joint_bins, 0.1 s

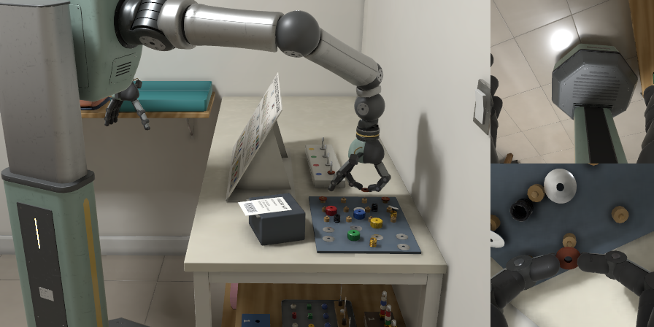R joints 50 93 -80 78 -61 8 -11, 312 -700 45, 0 0 -100, 3 100 0, 14, tips 0 -20 130, 23 84 142, 0 12 131, -23 86 142. L joints 94 36 -116 112 -67 -6 -106, 454 171 75, 0 0 -100, 0 -100 0, 126, tips 0 76 145, 23 -74 147, 0 -74 147, -23 -74 147. Torso joints 777. Base. Camera -1171 -1075 721, 83 41 -37, 44 -90 -1

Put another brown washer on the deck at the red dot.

129 129 130 130 125 127 128 0 128 128 128 128 128 128 128 128 128 128 128 128 128 128 128 128 128 128 128 255 128 128 128 128 128 128 128 128 128 128 128 128 128 128 128 128
